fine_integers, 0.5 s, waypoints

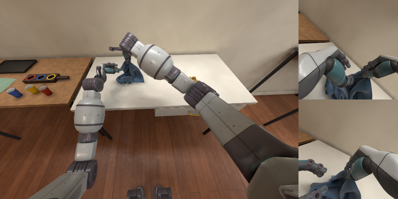R 908 128 307, 20 15 -97, 98 1 21, 0, tips 21 47 154, 30 68 156, 6 63 156. L 849 203 284, 61 -72 -33, -76 -65 0, 34, tips 21 -31 153, 30 -85 154, 6 -86 155. Base. Camera 191 -3 747, 61 -3 -80, -5 -100 0
90795,12793,30730,21435,22065,3850,0,2150,4731,15447,3032,6807,15558,605,6297,15573,84907,20302,28428,20232,-9330,14401,3415,2134,-3076,15330,2977,-8505,15443,584,-8558,15456,0,0,0

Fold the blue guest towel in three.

90872,12771,30704,21438,22066,3852,0,2141,5288,15275,2990,6532,15466,558,6040,15504,88095,17002,28182,20111,-9305,14471,3375,2149,-3074,15328,2980,-8505,15441,587,-8557,15452,14,-6,0
